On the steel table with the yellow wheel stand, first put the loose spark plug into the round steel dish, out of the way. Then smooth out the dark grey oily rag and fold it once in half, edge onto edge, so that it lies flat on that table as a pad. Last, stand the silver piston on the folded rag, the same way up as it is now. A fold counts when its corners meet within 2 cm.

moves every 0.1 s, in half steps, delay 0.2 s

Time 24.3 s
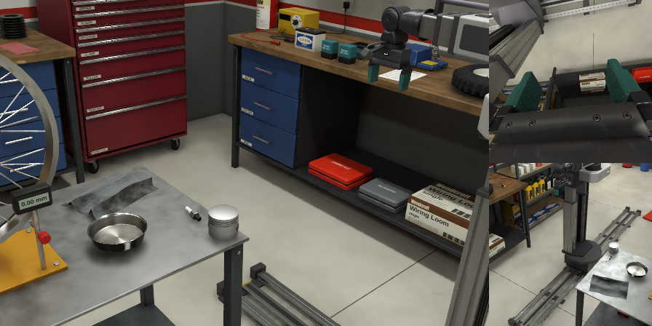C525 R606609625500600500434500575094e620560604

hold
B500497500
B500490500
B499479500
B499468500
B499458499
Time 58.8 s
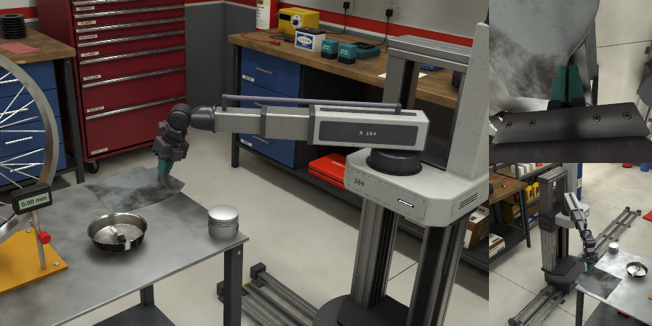C525 R439681616477597511577511562002e474633610

R489482488543502451500
R484472485541500455500
R481466481538500457500
R475462476534502462500
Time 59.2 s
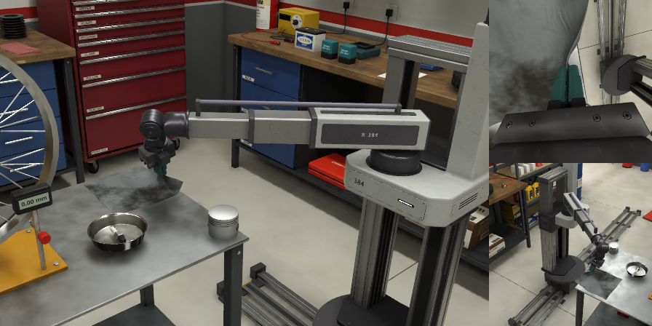C525 R436677614513590542573463557002e456633596

R470464473529500469500
R462470469523498478500
R455478463518496487500
R448486456511496494500
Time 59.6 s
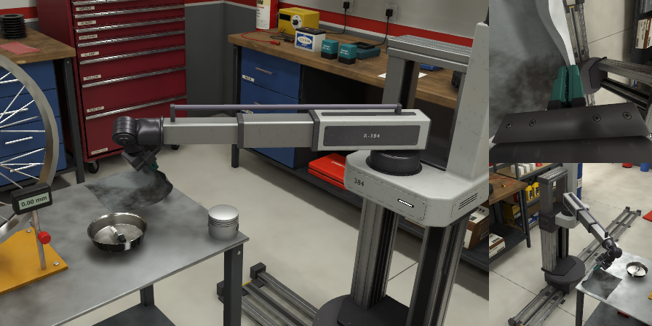C525 R430671609528577557564441548002e441633584

R443494453506496501500
R439498451504496505500
R439502451502496506500
R442506456498498507500
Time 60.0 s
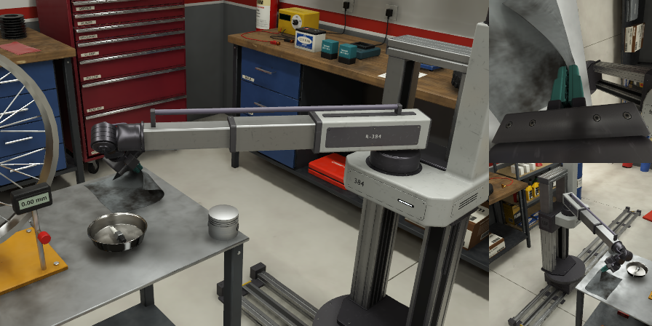C525 R419669599527574562563437547002e430633573

R451510464494500509500
R463516473488500511500
R473522480485502516500
R479526485479504518500
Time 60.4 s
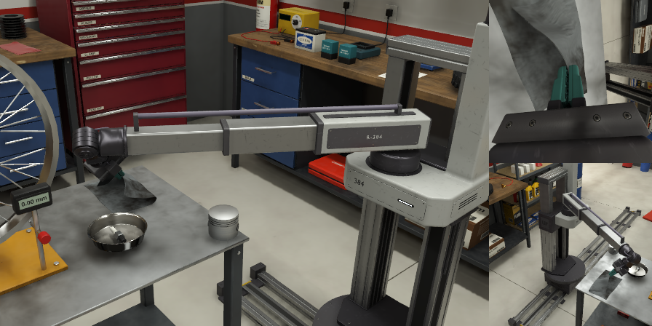C525 R408672591522579558567445550002e422633567

R484528489474504522500
R488530491471504524500
R492528496467502529500
R494526499464502532500
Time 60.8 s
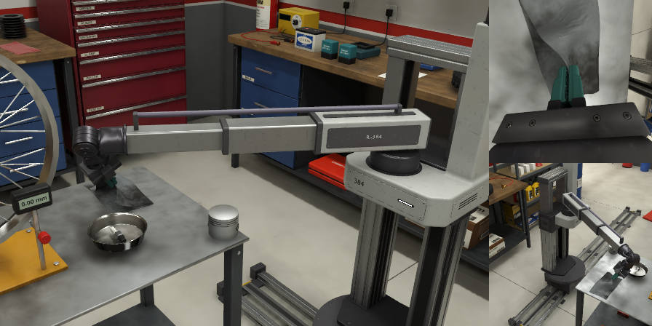C525 R405677588510590542575466556002e424633571

R498520497465502531500
R499510498478500521500
hold
hold
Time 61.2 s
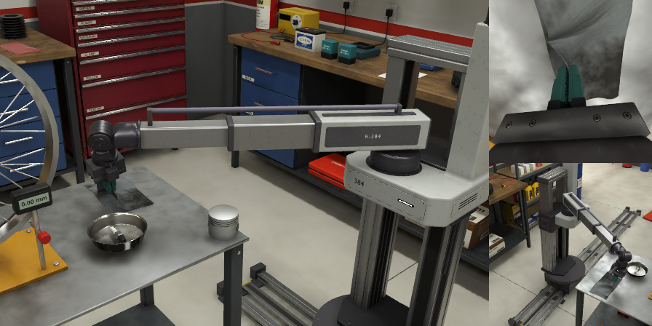C525 R404681588494597524580490560002e432633579

hold
R500500500500500500540
R500500500500500500540
R500500500500500500540
R500500500500500500540
R500500500500500500540
R500500500500500500540
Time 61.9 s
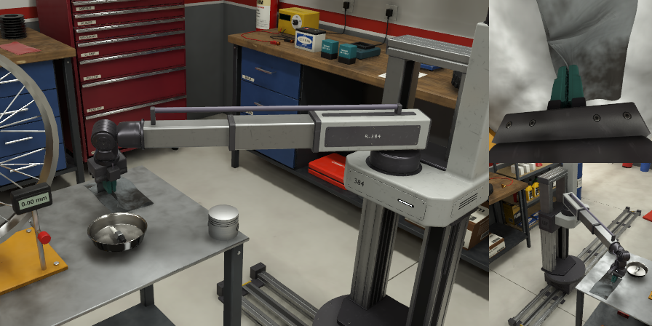C525 R404681588493597524580491560009e432633580

R500500500500500500540
R500500500500500500533
hold
hold
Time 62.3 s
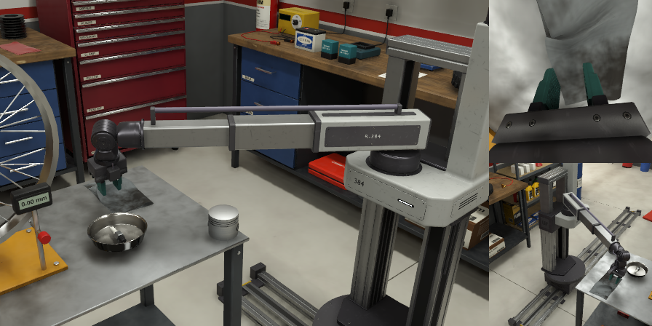C525 R404681588493597524580491560049e432633580

hold
hold
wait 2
R498502507497474492507
R495504514495446486500
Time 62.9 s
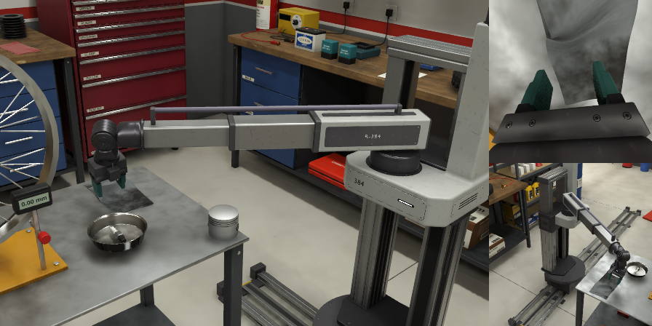C525 R404681588493597524580491560060e432633580

R493504518495432484500
R492504516495430484500
R490504517494428485500
R492504516495428486500
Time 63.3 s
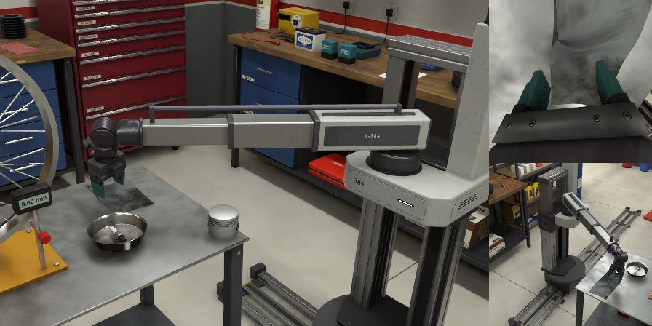C525 R403681591495598518546487588067e430633585

R492502516493430488500
R492502516493430488500
R493502518493430490500
R492502516494430492500
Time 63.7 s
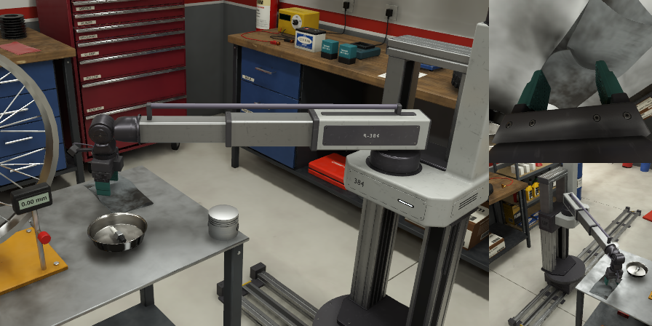C525 R401682595497599511495489599067e427633591

R492502516492430493500
R490500517492428493500
R492500516491430494500
R494500515492434496500
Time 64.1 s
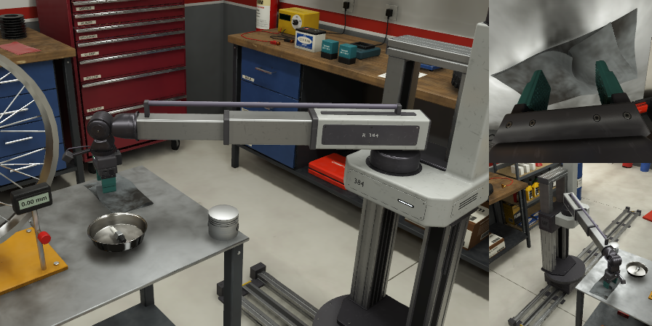C525 R399682598499600504441496581067e425633597

R497500510496458498500
R498500504499484498500
hold
hold
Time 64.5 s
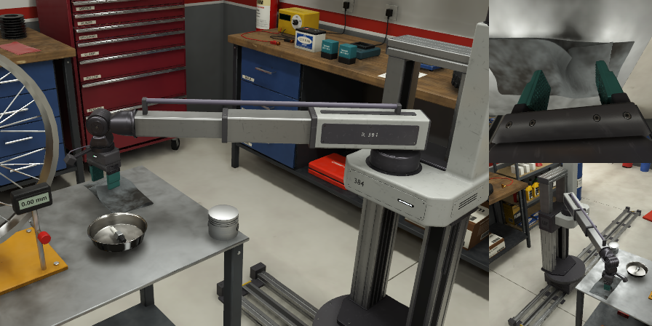C525 R398682600500600500423500563067e423633600

hold
R500504500
R500518500e503518500
R500532500e503532500
R500538500e503538500
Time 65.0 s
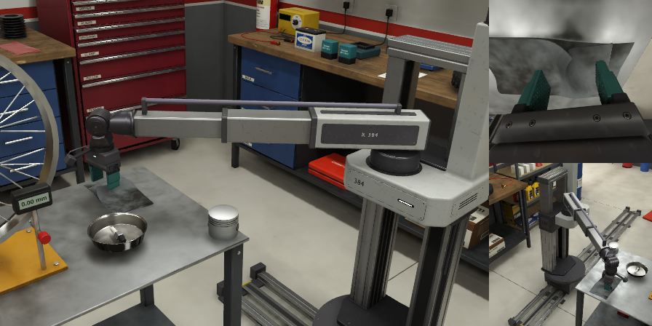C525 R398683600500600500423500564067e423635600

R500530500e503530500
hold
hold
hold
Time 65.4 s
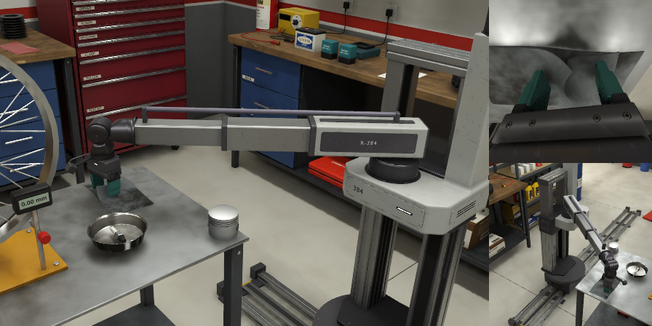C525 R398689600500600500423500564067e423641600

hold
hold
R500502500
R500504500
R500504500
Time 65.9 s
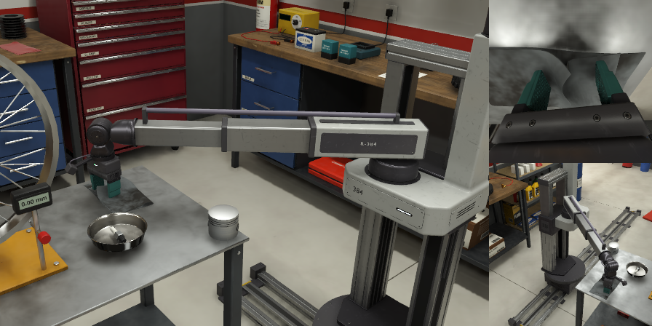C525 R398689600500600500423500564067e423640600

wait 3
R500502500
hold
R500502500
hold
